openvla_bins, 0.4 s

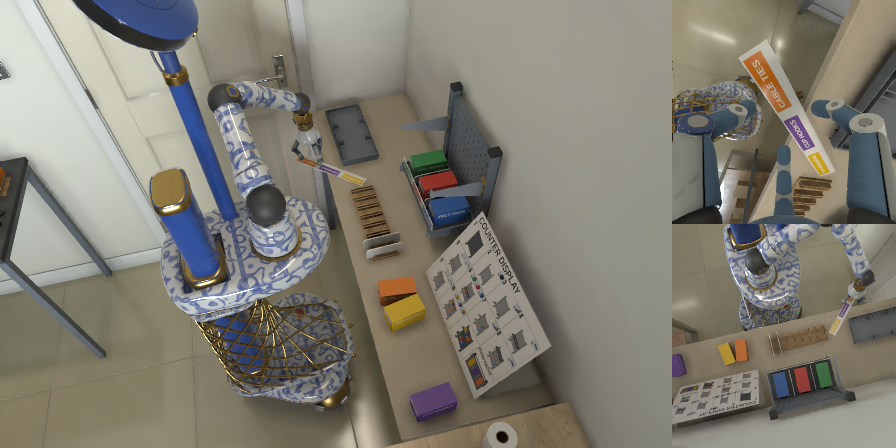R -87 -259 1942, 15 60 79, 99 -10 -11, 70, tips 0 -44 146, 37 21 147, -37 21 147. Base. Camera 2217, -8 -61 -79

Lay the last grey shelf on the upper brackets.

141 96 119 129 132 136 207 128 111 128 144 136 128 112 137 128 128 128 128
